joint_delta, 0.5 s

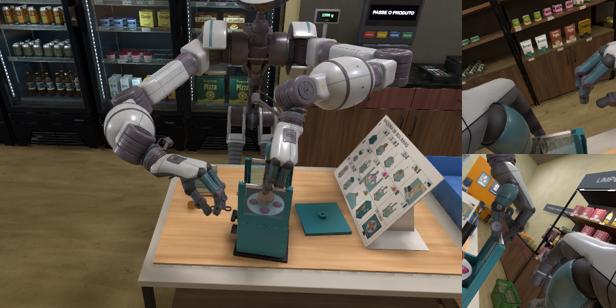R joints 94 37 -57 66 118 -48 -55, 958 -146 238, 28 48 -83, 42 72 56, 20, tips 22 38 153, 34 78 154, 9 79 154. L joints 122 29 -94 86 65 -61 73, 900 -7 261, 4 -25 -97, -100 -7 -3, 0, tips 21 -48 153, 25 -67 155, 9 -56 78. Torso joints 457. Base. Camera 1608 -92 764, -87 -1 -50, -2 100 1

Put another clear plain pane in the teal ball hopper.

R499500500500500500500501t500500500m500500500 L498500500501498501502500t500501500i500501500m500500500 B500500500
